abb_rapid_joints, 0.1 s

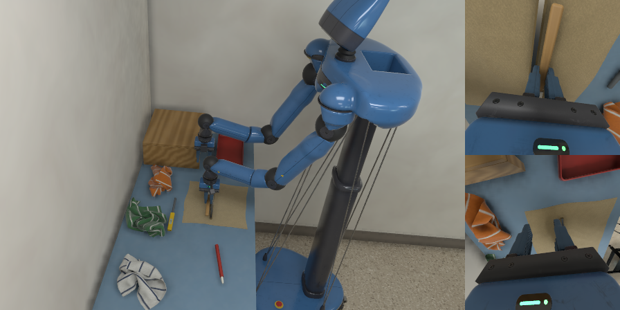R joints -7 21 88 0 -108 -83, 553 -158 987, 0 0 -100, -100 0 0, 45. L joints -26 21 65 0 -86 -64, 510 3 865, 0 0 -100, 100 0 0, 15. Torso joints 807. Base. Camera 471 1508 2245, -3 -81 -59, -100 -3 9
T_ROB_R: MoveAbsJ [-6.9,20.8,87.8,0.0,-108.5,-83.1], vmax, fine, tool0;
T_ROB_R: g_MoveTo 45.0;
T_ROB_L: MoveAbsJ [-26.4,21.1,65.2,-0.2,-86.3,-63.7], vmax, fine, tool0;
T_ROB_L: g_MoveTo 15.0;
Set_torso [806.8];
Set_base [0.0,0.0,0.0];

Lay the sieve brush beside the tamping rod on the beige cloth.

T_ROB_R: MoveAbsJ [-6.9,20.8,87.8,0.0,-108.5,-83.0], vmax, fine, tool0;
T_ROB_L: MoveAbsJ [-26.3,21.1,65.4,-0.2,-86.4,-63.7], vmax, fine, tool0;
T_ROB_L: g_MoveTo 30.0;
Set_base [0.0,0.1,0.0];
